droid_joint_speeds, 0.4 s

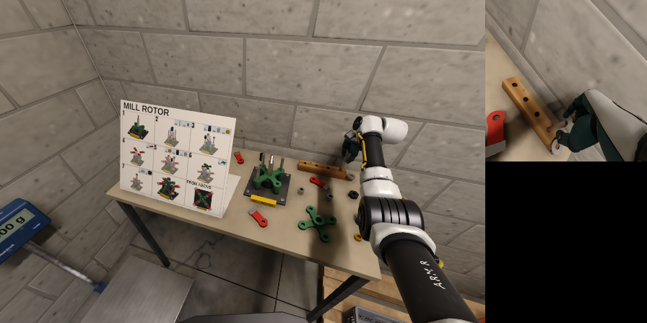R joints 59 23 46 22 -69 -16, 666 -457 109, 0 -1 -100, 100 -2 0, 14, tips 15 27 124, 15 68 125, 7 43 74, -10 40 66, -21 39 60. Torso joints 364. Base. Camera 91 -8 622, 74 -3 -67, -4 -100 0

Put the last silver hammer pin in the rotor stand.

[0.00, 0.00, -0.01, 0.00, 0.01, 0.00, 0.96, 0.000, 0.011, 0.000, 0.000, -0.012, 0.000, 0.000, 0.000, 0.000, 0.000, 0.000, 0.000, 0.000, 0.000, 0.000, 0.000, 0.000, 0.000, 0.000]
